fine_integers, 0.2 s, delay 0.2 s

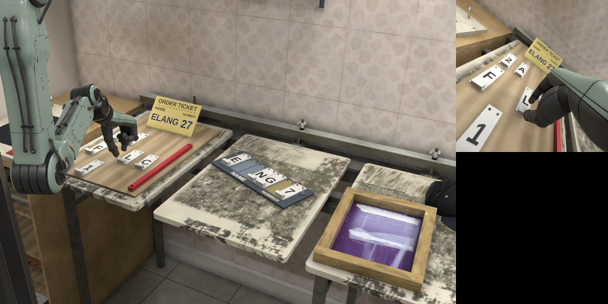R 193 382 63, 3 4 -100, 63 78 5, 8, tips 19 37 149, 21 75 150, 8 52 90, -13 49 79. Base. Camera 294 -1087 800, 15 87 -46, 99 -16 1
19254,38168,6276,10423,29431,791,772,1942,3703,14875,2102,7532,15038,831,5239,8963,-1320,4884,7932,0,0,0

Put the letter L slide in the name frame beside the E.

19302,38212,4138,10422,29435,788,748,1937,3811,14875,2102,7508,15032,829,5241,8975,-1322,4885,7899,-29,-1,0
